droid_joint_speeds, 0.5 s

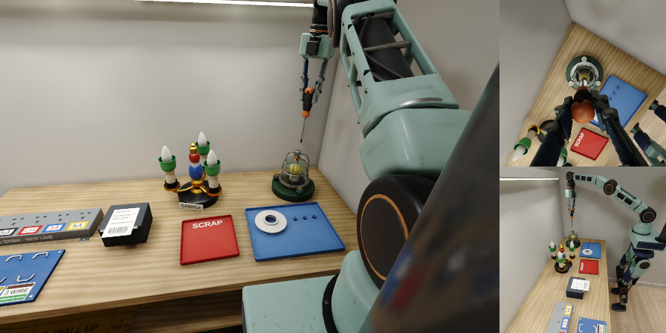R joints 8 56 -14 30 13 94 30, 683 -131 385, 2 2 -100, -71 -71 -3, 31. Torso joints 453. Base. Camera -87 187 580, 85 -13 -51, -14 -99 2

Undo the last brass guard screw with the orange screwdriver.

[0.07, 0.10, -0.17, -0.17, 0.15, 0.07, 1.51, 1.00, 0.000, 0.000, 0.000, 0.000]
